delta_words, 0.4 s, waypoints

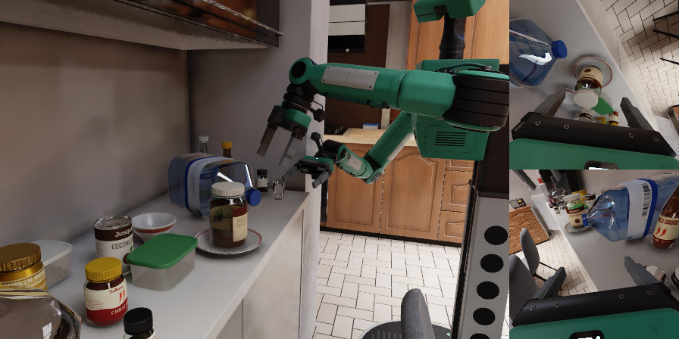R 149 312 1221, -64 35 -68, -73 0 68, 110. L 44 176 925, -40 91 -12, 43 7 -90, 104. Camera 1316, 0 22 98, 100 0 0

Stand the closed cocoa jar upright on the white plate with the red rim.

R right 0 open 1 L right 4 up 1 tipaway 0
